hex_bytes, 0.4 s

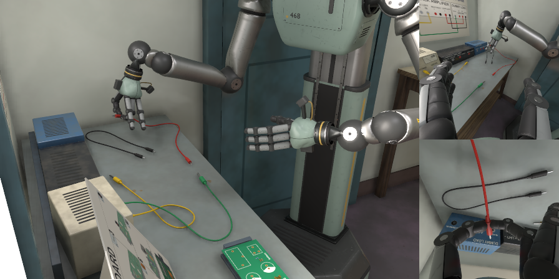R -304 589 1320, -32 93 -16, 67 10 -74, 3, tips 0 -12 127, 23 102 130, 0 8 130, -23 101 131. L 146 484 1015, -84 17 52, 53 0 85, 126, tips 0 76 145, 23 -74 147, 0 -74 147, -23 -74 147. Base. Camera 691, 0 45 89, 100 0 0

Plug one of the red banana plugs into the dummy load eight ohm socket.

7DA599A4E705B6CB2AFFF8008008008008008008008008008008008008017FF804800800800000800800800800800800800800800800800800800800800
